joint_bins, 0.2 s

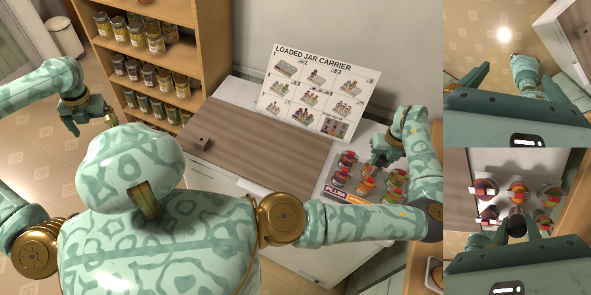R joints 111 102 -102 87 -129 112 -34, 298 -654 164, 0 0 -100, -29 -96 0, 33. L joints 133 47 -107 110 153 -112 96, 420 218 328, 0 0 -100, 0 -100 0, 110. Torso joints 352. Base. Camera -171 -121 968, 60 -3 -80, -10 -99 -4

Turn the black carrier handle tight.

137 129 121 128 124 131 209 45 128 128 128 128 128 128 128 255 128 128 128 128
